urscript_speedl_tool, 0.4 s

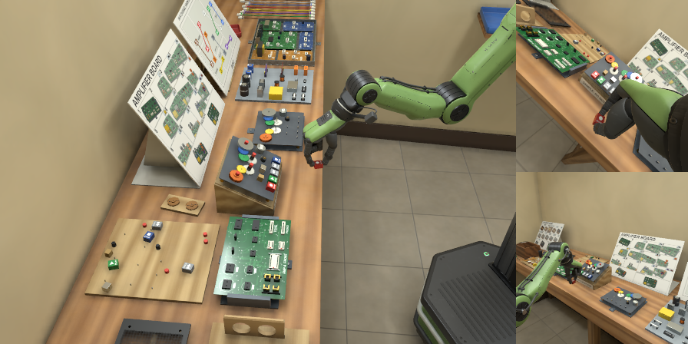R 138 811 1008, 1 100 -5, -99 0 -14, 8, tips 15 31 124, 15 63 125, 7 45 63, -10 42 56. Base. Camera 894, -1 64 77, 100 2 0

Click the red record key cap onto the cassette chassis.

speedl(in_tool([0.000, 0.000, 0.000, 0.00, 0.00, 0.00]), a=5)
rq_move(255)
set_thumb([0.000, 0.000, 0.000])
set_index([0.000, 0.000, 0.000])
set_middle([0.000, 0.000, 0.000])
set_ring([0.000, 0.000, 0.000])
set_base([0.001, 0.000, -0.521])
